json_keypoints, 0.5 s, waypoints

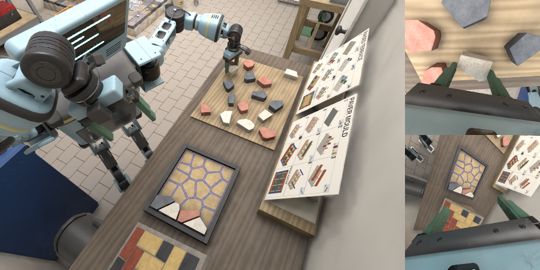R 471 13 496, 19 31 -93, 39 85 36, 110. L 99 732 61, 0 0 -100, 12 -99 0, 70. Base. Camera 833 -44 927, -45 34 -83, 62 79 -1
{"right": {"points": [447.6, -24.4, 607.4, 445.8, -42.4, 472.1, 496.1, 67.8, 519.2]}, "left": {"points": [99.1, 732.2, 181.2, 104.7, 687.7, 61.1, 93.7, 777.0, 61.2]}, "base": [0.0, 0.0, 0.000]}

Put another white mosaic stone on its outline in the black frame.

{"right": {"points": [447.7, -25.4, 607.1, 445.8, -43.3, 471.8, 496.1, 66.9, 519.0]}, "left": {"points": [186.6, 686.2, 230.1, 193.8, 646.9, 110.1, 180.5, 726.0, 110.2]}, "base": [0.0, 0.1, 0.000]}
